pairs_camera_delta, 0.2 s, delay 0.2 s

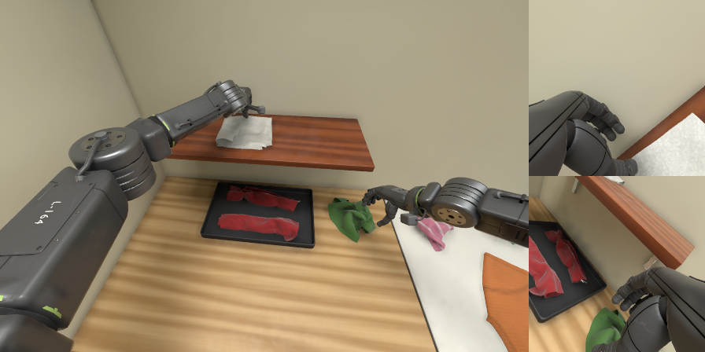R 283 95 587, -15 67 73, -28 -73 62, 49, tips 12 8 104, 18 70 105, 3 70 105, -11 71 102, -23 73 92. L -56 -218 742, 5 33 94, -9 94 -32, 31, tips 12 -18 104, 18 -61 106, 3 -61 105, -11 -61 102, -23 -63 92. Base. Head 6 45. Camera 1611, 0 -71 -70

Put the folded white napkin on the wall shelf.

R: position x=+0 y=+0 z=+0 grip=+1 thumb thumb_x=+0 thumb_y=+0 thumb_z=+0 index index_x=+0 index_y=+0 index_z=+0 middle middle_x=+0 middle_y=+0 middle_z=+0 ring ring_x=+0 ring_y=+0 ring_z=+0 little little_x=+0 little_y=+0 little_z=+0 | L: position x=-6 y=-3 z=-38 rotation rx=-3.8 ry=+0.2 rz=+0.0 grip=+1 thumb thumb_x=+0 thumb_y=+0 thumb_z=+0 index index_x=+0 index_y=+0 index_z=+0 middle middle_x=+0 middle_y=+0 middle_z=+0 ring ring_x=+0 ring_y=+0 ring_z=+0 little little_x=+0 little_y=+0 little_z=+0 | head pan=+0.0 tilt=+0.2
